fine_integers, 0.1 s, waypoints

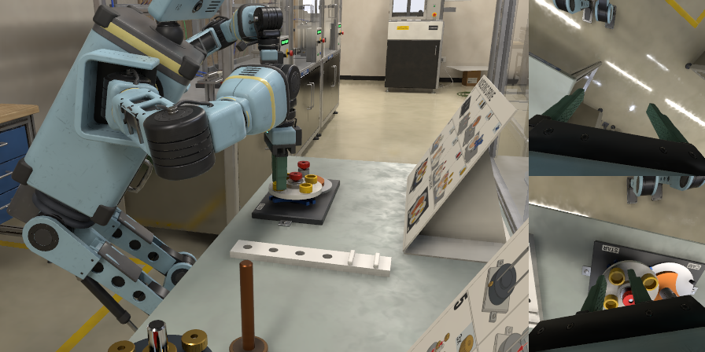R 392 -304 70, 0 1 -100, -10 99 1, 38. L 406 261 176, 0 1 -100, 0 100 1, 110. Base. Camera 310 -1318 422, 5 95 -32, 100 -5 -1
39216,-30432,7039,-1602,31366,82,3810,40641,26054,17600,19,-31407,-130,11000,0,0,0

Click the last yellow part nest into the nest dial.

39163,-30685,9969,-1412,31348,78,3810,40642,26108,17582,25,-31414,10,11000,16,47,0
